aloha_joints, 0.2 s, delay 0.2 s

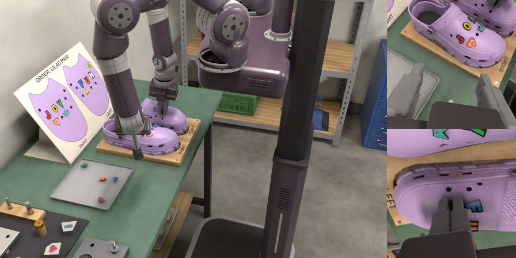R joints -36 58 34 93 54 -13 -114, 330 -36 108, 13 -13 -98, 98 13 12, 6. L joints 42 40 58 90 -98 -44 -15, 317 220 192, 32 -64 -70, -91 -40 -5, 70. Torso joints 935. Base. Camera -174 1099 903, 26 -77 -58, -95 -31 -1
[0.735, 0.706, 1.006, 1.566, -1.705, -0.763, -0.265, 0.74, -0.634, 1.019, 0.593, 1.627, 0.946, -0.222, -1.998, 0.06, 0.935, 0.000, 0.000, 0.000]

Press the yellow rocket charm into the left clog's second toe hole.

[0.730, 0.703, 1.003, 1.568, -1.704, -0.763, -0.260, 0.74, -0.686, 0.946, 0.841, 1.522, 0.711, -0.427, -1.739, 0.08, 0.934, 0.000, 0.000, 0.000]
